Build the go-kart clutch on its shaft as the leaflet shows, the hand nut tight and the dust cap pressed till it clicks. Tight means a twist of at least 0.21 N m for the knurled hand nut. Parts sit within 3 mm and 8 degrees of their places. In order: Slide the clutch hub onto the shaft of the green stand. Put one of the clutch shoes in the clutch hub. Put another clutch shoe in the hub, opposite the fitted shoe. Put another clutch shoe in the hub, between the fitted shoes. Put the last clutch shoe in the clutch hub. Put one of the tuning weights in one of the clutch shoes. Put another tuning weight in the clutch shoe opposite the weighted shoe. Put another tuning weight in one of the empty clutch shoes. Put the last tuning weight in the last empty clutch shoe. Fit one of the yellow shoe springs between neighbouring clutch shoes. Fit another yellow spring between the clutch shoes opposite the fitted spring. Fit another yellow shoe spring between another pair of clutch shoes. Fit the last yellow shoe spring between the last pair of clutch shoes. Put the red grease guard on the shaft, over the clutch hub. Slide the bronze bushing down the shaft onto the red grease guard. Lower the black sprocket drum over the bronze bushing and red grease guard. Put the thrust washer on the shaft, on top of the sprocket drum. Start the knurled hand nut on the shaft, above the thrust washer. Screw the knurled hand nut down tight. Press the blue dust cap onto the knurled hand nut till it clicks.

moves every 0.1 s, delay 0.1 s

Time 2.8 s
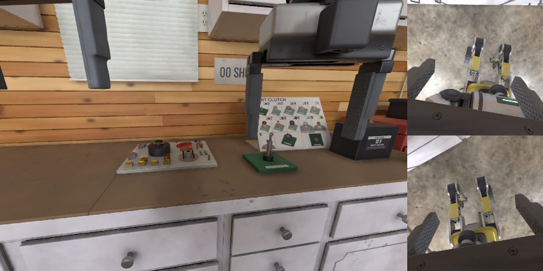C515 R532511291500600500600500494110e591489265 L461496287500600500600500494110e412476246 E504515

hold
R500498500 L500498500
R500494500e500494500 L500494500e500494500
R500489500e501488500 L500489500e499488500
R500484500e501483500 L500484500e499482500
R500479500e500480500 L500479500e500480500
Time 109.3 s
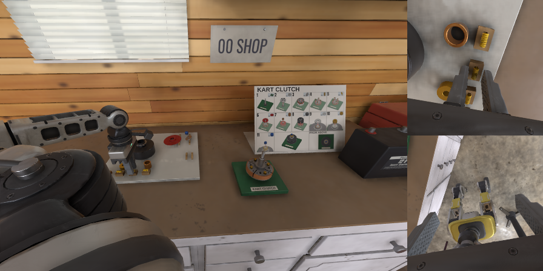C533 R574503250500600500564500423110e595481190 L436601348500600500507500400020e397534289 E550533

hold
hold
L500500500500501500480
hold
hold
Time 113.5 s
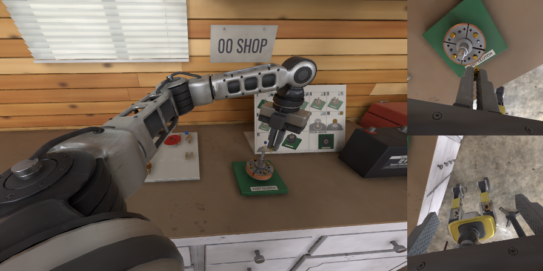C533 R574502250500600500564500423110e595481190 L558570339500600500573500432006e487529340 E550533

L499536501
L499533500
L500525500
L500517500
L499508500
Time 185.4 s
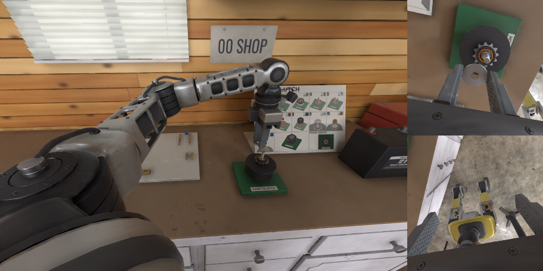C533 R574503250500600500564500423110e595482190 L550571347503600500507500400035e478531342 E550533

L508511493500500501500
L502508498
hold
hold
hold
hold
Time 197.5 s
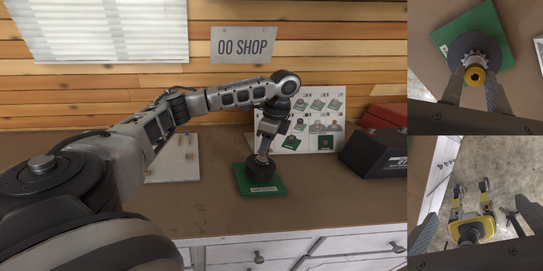C533 R574503250500600500564500423110e595482190 L552576345499600501559500581029e481535341 E550533

L500509500
L500507499
hold
hold
hold
L499501499500512501500
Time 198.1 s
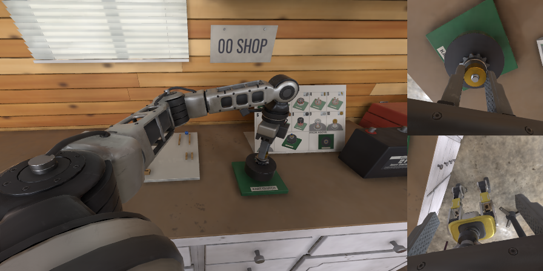C533 R574503250500600500564500423110e595481190 L552579345500600501559500581029e481537341 E550533

L500501500500525501500
L500501500499539501500
L500501500499549501500
L500500500499554501500
L500500500499555501500e499497500
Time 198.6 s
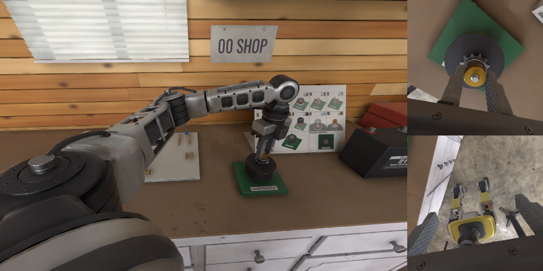C533 R574503250500600500564500423110e595481190 L552579345499600501596500529029e481537341 E550533

L500500500499555501500
L500500500499555501500
L500500500500555501500
L500500500500555501500e500497500
L500500500500555501500
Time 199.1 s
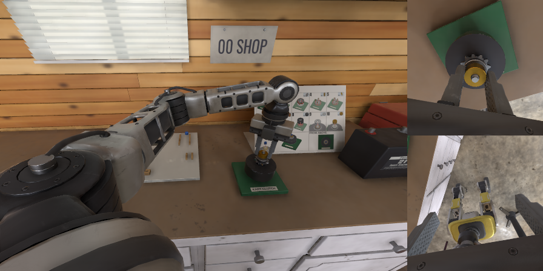C533 R574503250500600500564500423110e595481190 L552580345499600501573501432029e481537341 E550533

L500500500500555501500
L500500500499555501500
L500500500499555501500e500497500
Re499502501 L500500499500554500500
L500500499499554500500e499496501
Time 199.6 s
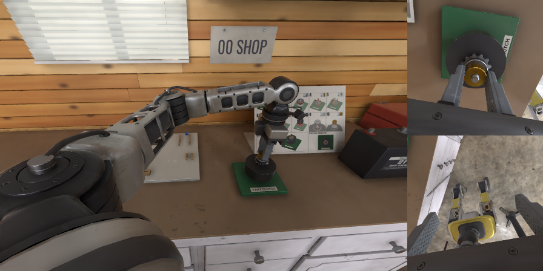C533 R574504250500600500564500423110e595482190 L552580345499600501478501402029e481536341 E550533

L500500499499555500500
L500500499499555500500
L500500499499555501500
L500500499499555501500
L500500499499555501500e500496500
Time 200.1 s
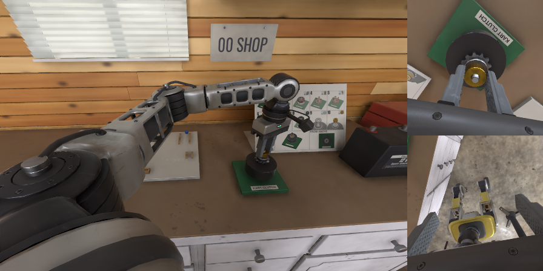C533 R573502250500600500564500423110e594481190 L552578345499600501405500469029e481534341 E550533

L500500499499555501500
L500500499499555501500
L500500499499555501500
L500500499499555501500
L500500499499553500500
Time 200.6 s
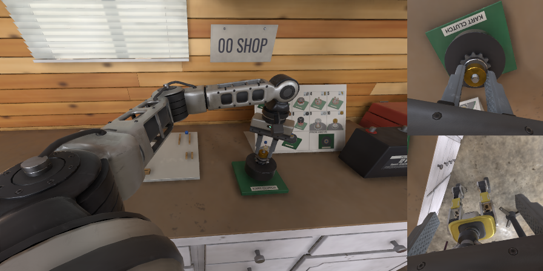C533 R574502250500600500564500423110e595481190 L552579345499600501425499567029e481534341 E550533

L500500499500543500500e499498500
L500500499500531500500
L500500499499517500500
hold
L500500499500501500500
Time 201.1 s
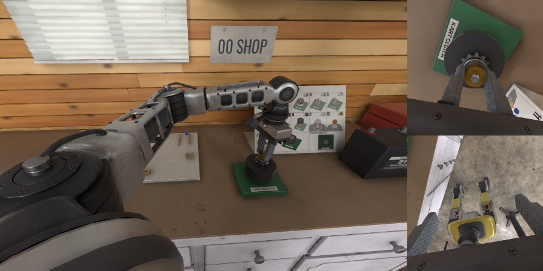C533 R574504250500600500564500423110e595482190 L552580345500600500476499597029e481534341 E550533

hold
L500500499500500500510
L500500499500499500509
L500500500500497500500
L500500501500488500500
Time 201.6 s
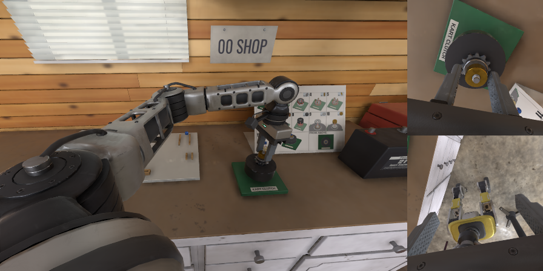C533 R574503250500600500564500423110e595482190 L552580345500600501476499597038e481534342 E550533

L500500501500475500500
L500500500500460500500
L500500500500448500500e500500500
L500500500501443500500
L500500500501443500500
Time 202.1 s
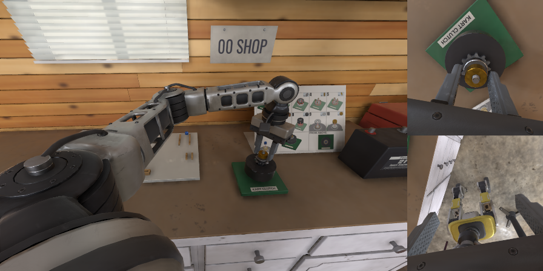C533 R574503250500600500564500423110e595482190 L552580345499600500420499560038e481535341 E550533

L500500500500443499500e499500500
L500500500500442499500
L500500500500442500500
L500501500500443500500e500501500
L500500500501443500500
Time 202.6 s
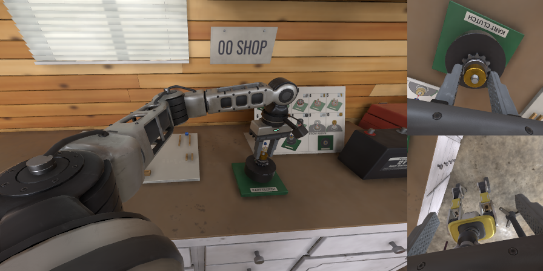C533 R574504250500600500564500423110e595482190 L552581345500600500410500457038e481536341 E550533

L499499500500442500500
L500499500500442500500e500500500
L500500500500443500500
L500500500500443500500
L500500500500442500500e500501500
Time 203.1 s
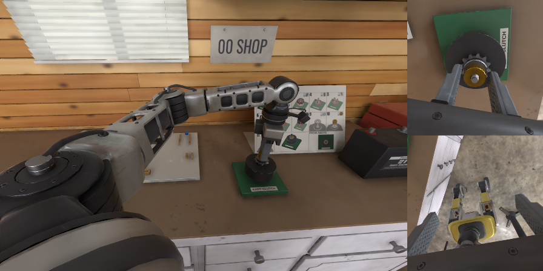C533 R574503250500600500564500423110e595481190 L552580345499600500496500400038e481536341 E550533

L500500500500442500500
L500500500501443500500
L500500500501443500500e500500500
L500500500500442500500
L500500500500442499500
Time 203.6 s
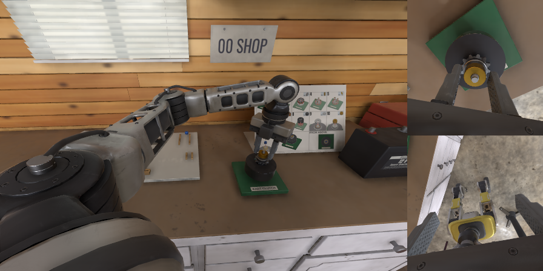C533 R574503250500600500564500423110e595481190 L552579345499600500587501451038e481536341 E550533

L500500500500443499500
L500500500500443500500e500500500
L500500500500444500500
L501500500500454500500
L500500500500468500462
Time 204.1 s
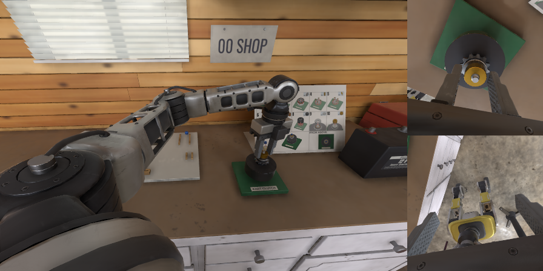C533 R573503250500600500564500423110e595481190 L552579345500600500586500552038e481537341 E550533

L500500500500483500500
hold
hold
L500500500500502500500
L500500500500512500500
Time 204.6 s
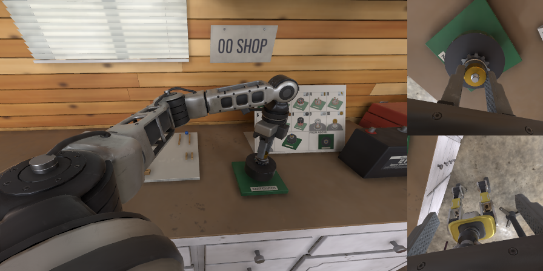C533 R574503250500600500564500423110e595481190 L552579345500600500572500569029e481538341 E550533

L500500500500525500500
L500500500500540500500e499497500
L500500500500552500500
L500500500500556500500
L500500500500557500500
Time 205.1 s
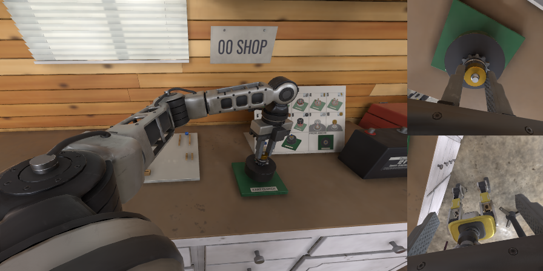C533 R574504250500600500564500424110e595482190 L552580345500600500600500508029e481538341 E550533

L500500500500558500500e499495501
L500500500500558500500
L500500500500557500500
L500500500499557500500
L501500500499558500500
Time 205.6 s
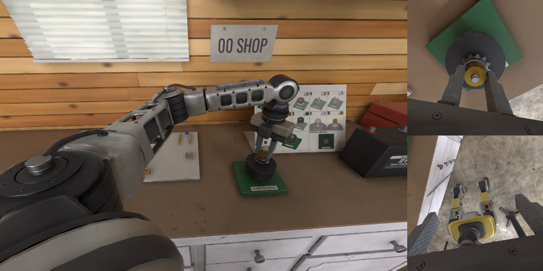C533 R574503250500600500564500423110e595481190 L552579345500600500554500416029e480536341 E550533

L501500500500558500500e500498500
L501500499500558500500
L501500499500558500500
L501500499500558500500
L501500499500557500500e500498500
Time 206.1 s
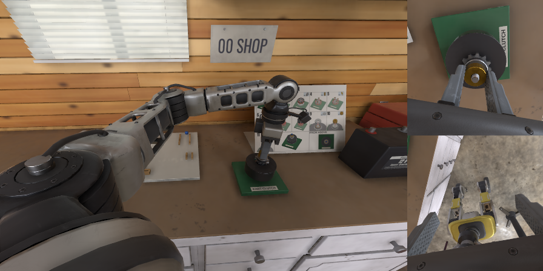C533 R574503250500600500564500423110e595481190 L552579345500600500450500414029e481535341 E550533

L501500499500557500500
L501500499499558500500
L500500499499558500500e499497500
Re499501500 L500500499500558500500
L500500499500558500500e500499500
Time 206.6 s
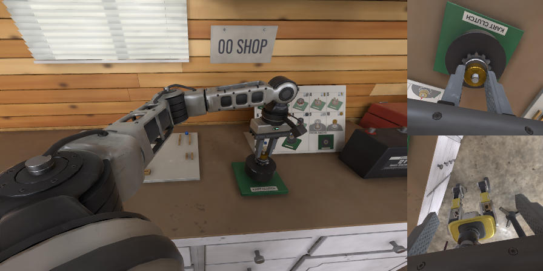C533 R574504250500600500564500423110e595482190 L552581345500600500400500504029e480536341 E550533

Re499501501 L500500499499558500500
L500500499499558500500e500498500
L500500499500555500500
L500500499500545500500
L500500499500533500500
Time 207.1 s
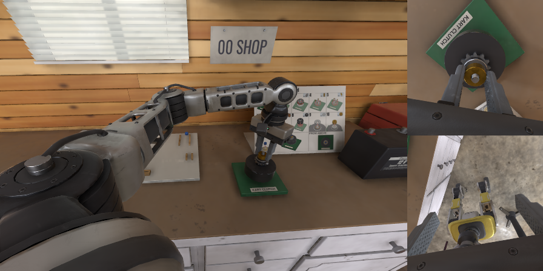C533 R573504250500600500564500424110e595482189 L552581345500600500454500589029e480536341 E550533

L500500499500518500500
hold
hold
L500500499500500500510
L500500499500500500509
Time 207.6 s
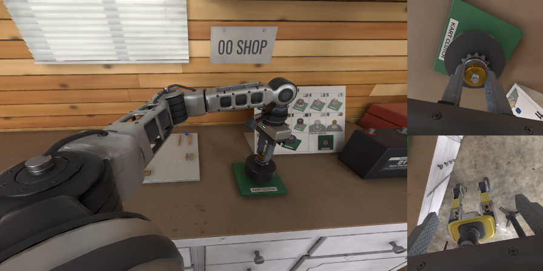C533 R574504250500600500564500423110e595482189 L552581345500600500476500597029e480536341 E550533

hold
hold
L499500501500498500500
L499500500500488500500
L500500500500475500500
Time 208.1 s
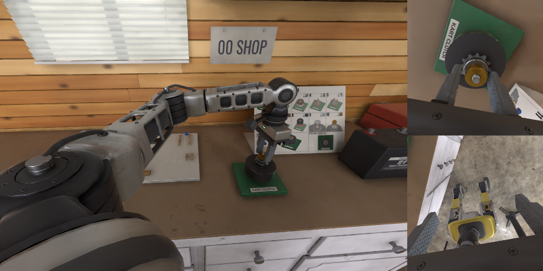C533 R574504250500600500564500423110e595482190 L552581345500600500473500596038e480536341 E550533

L500500500500460500500
L500500500500448500500
L500500500500443500500
L500500500500443500500e501499500
L500500500500443500500
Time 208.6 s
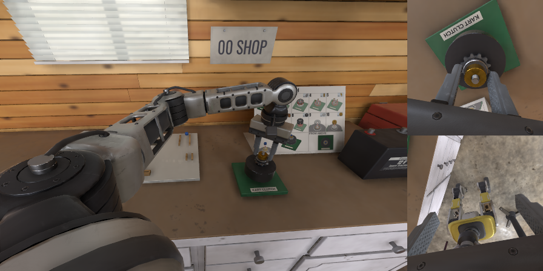C533 R574504250500600500564500423110e595482190 L552581345500600500409500541038e480537341 E550533

L500500500500442500500
L500500500500442500500
L500500501500443500500e501500500
L500500500500443500500
L500500500500442500500
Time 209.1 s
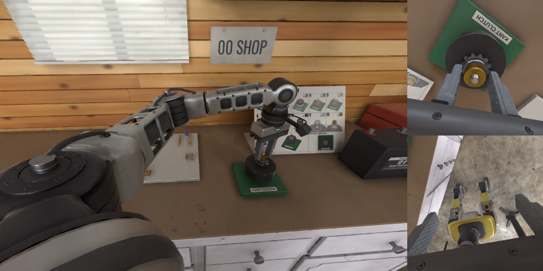C533 R574504250500600500564500423110e595482190 L552581345500600500421500439038e481537341 E550533

L500500500500442500500
L500500500500443500500e500500500
L500500500500443500500
L500500500500442500500
L500500499500442500500
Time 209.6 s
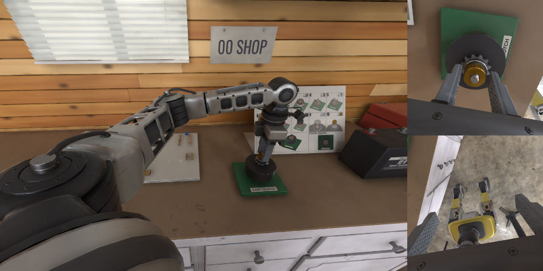C533 R574504250500600500564500423110e595482190 L552581345500600500518500402038e481538341 E550533

L500500500500443500500e500500500
L500500500500443500500
L500500500500442500500
L500500500500442500500
L500500500500443500500
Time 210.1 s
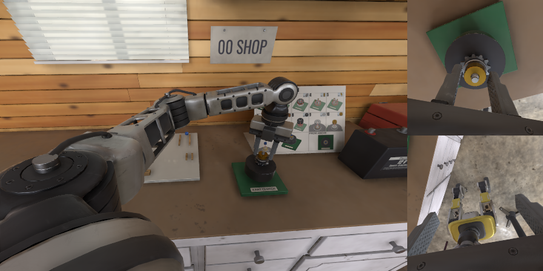C533 R574504250500600500564500423110e595482190 L552581345500600500596500471038e481540341 E550533

L500500500500443500500e500500500
L500500500500444500500
L500500500500454500500
L500501500500468500462
L501500500501483500500
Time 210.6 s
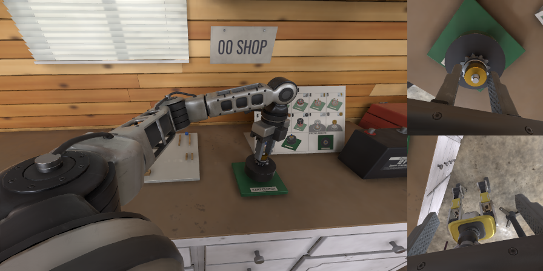C533 R573504250500600500564500423110e595482190 L552581345500600499578501562036e481541341 E550533

hold
hold
L500499500500502499500
L500499500500512499500
L500500500500525500500
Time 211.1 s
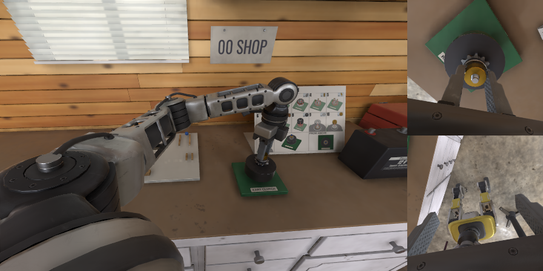C533 R574504250500600500564500423110e595482190 L552581345500600500574500567028e481541341 E550533

L500500500500540500500
L500500500500552500500
L500500500500556500500e499493501
L500500500500557500500
L500500500500558500500
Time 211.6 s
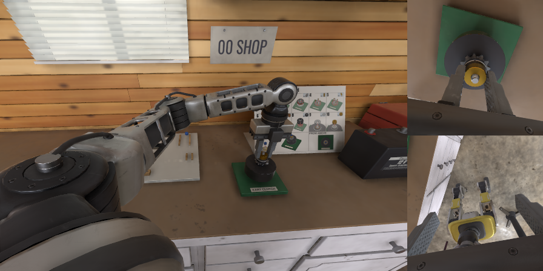C533 R573504250500600500564500423110e595482190 L552581345500600500599500487028e481539341 E550533

L500500500500558500500
L500500500500557500500
L500500500500557500500
L500500500500558500500
L501500499500558500500e500494501
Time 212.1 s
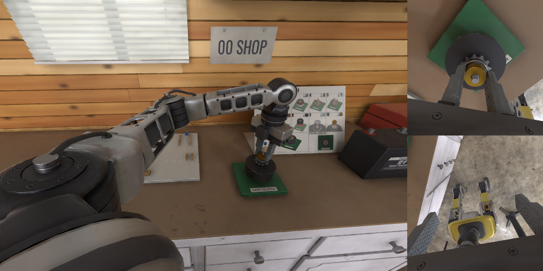C533 R574504250500600500564500423110e595482190 L552581345500600500534500406028e481539341 E550533

L501500499500558500500
L501500499500558500500
L500500499500558500500
L500500499500557500500
L500500499500557500500
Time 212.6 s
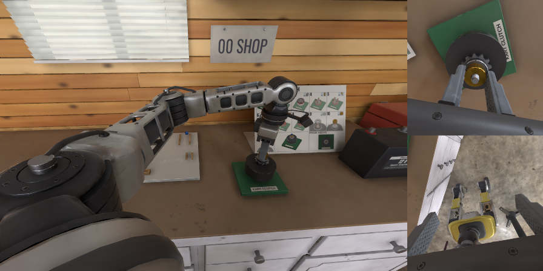C533 R573503250500600500564500423110e595481190 L552580345500600500432500427028e480537341 E550533

L501500499500558500500e500496500
L500500499500558500500
L500500499500558500500
L500500499500558501500
L500500499500557500500
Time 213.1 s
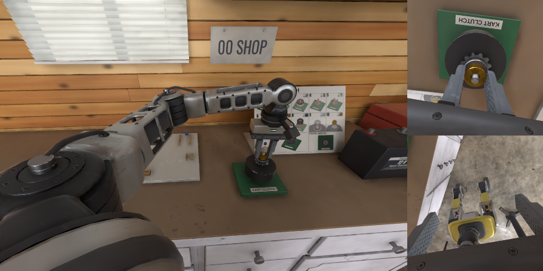C533 R574504250500600500564500423110e595482189 L552581345500600500404500526028e480537341 E550533

L500500499500557500500e499496500
L500500499500556500500
L500500499500546501500
L500500499500533501500
L500499499500518500500
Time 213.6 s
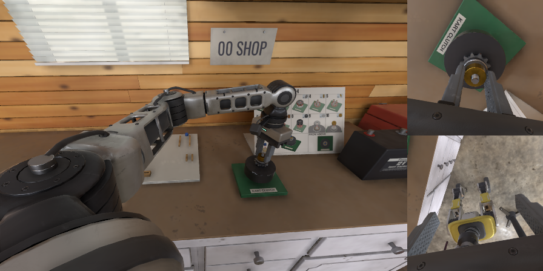C533 R574505250500600500564500423110e596482189 L552582345500600500466500594028e480537341 E550533

hold
hold
L500499499500500500510
hold
hold
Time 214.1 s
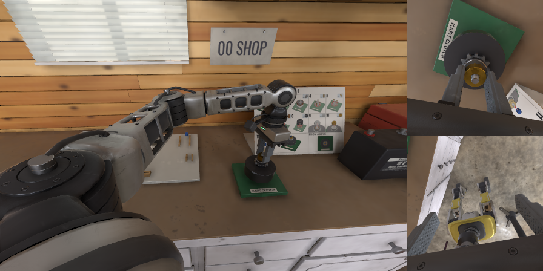C533 R574505250500600500564500423110e596482189 L552582345500600500477500597038e480537341 E550533

hold
L500500501500497500500
L500501501500487500500
L500501500500475500500
L500500500500460500500
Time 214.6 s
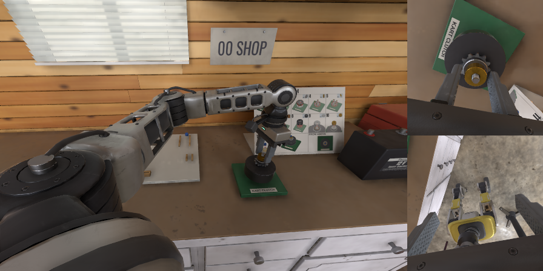C533 R574505250500600500564500423110e596482189 L552582345500600500463500593038e480537341 E550533

L500499500500449500500
L500500500500444500500
L500500500500442500500e500500500
L500501500500442500500
L500500500500442500500
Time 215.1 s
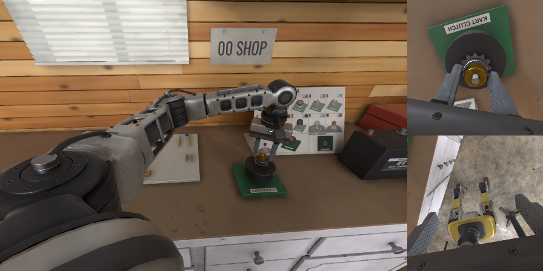C533 R574505250500600500564500423110e596482189 L552582345500600500402500520038e481538341 E550533

L500500500500443500500
L500500500500443500500e500500500
L500500500500442500500
L500499500500442500500
L500500500500443500500
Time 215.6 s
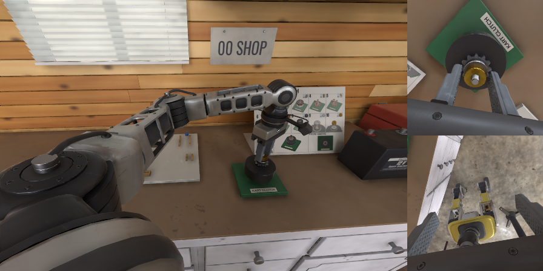C533 R574505250500600500564500423110e596482189 L552582345500600500437500422038e481539341 E550533

L500500500500443500500
L500501499500442500500e500500500
L500500500500442500500
L500499500500443500500
L500500500500443500500
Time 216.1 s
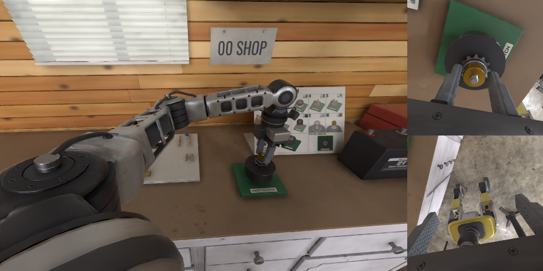C533 R573505250500600500564500423110e596482189 L552582345500600500540500408038e481541341 E550533

L500501500500443500500
L500500500500442500500e500500500
L500500500500442500500
L500500500500442500500
L500501500500443500500
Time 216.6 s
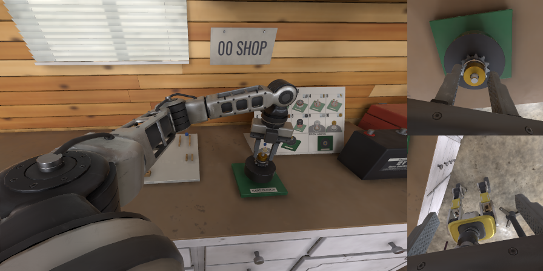C533 R574505250500600500564500423110e596482189 L552582345500600500600500493038e482542341 E550533

L500500500500445500500
L499500500500455500500
L499500500500467500462
L500500500500482500500
hold
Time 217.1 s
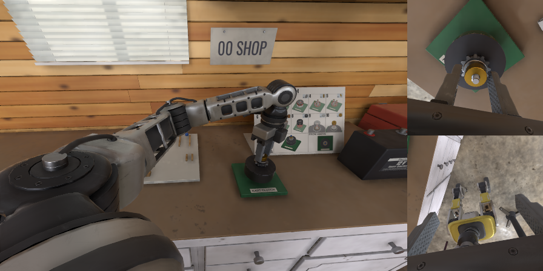C533 R574505250500600500564500423110e596482189 L552582345500600500573500568028e482544340 E550533

hold
L500500499500502500500
L500500499500512500500
L500500499500526500500e499495501
L500500499500541500500
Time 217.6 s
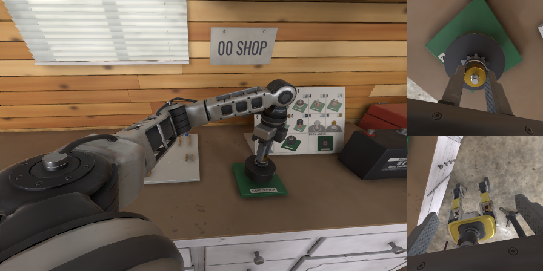C533 R574505250500600500564500423110e596482189 L552582345500600500580500560028e482543340 E550533

L500500499500552500500
L500500499500557500500
L500500499500558500500
L500500499500558500500e499495501
L500500499500559500500
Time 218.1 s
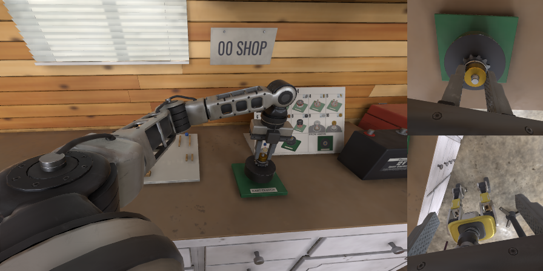C533 R574505250500600500564500423110e596482189 L552582345500600500594500466028e481542341 E550533

L500500499500559500500
L500500499500558500500
L500500499500558500500
L500500499500558500500e499494501
L500500499500558500500
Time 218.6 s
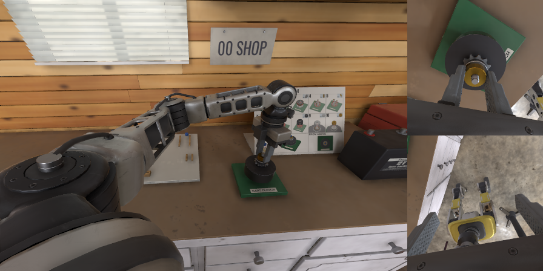C533 R574505250500600500564500423110e596482189 L552582345500600500513500401028e481540341 E550533

L500500499500558500500
L500500499500558500500
L500500499500558500500
L500500499500558500500
L500500499500558500500
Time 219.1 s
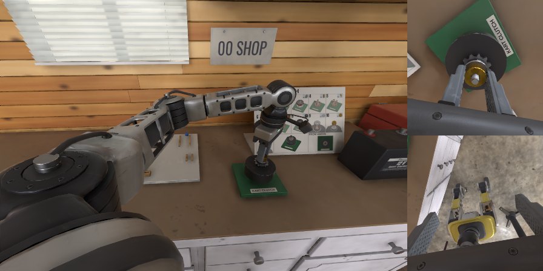C533 R574505250500600500564500423110e596482189 L552583345500600500418500443028e480539341 E550533

L500500499500558500500e499495501
L500500499500558500500
L500500499500558500500
L500500499500557500500
L500500499500557500500
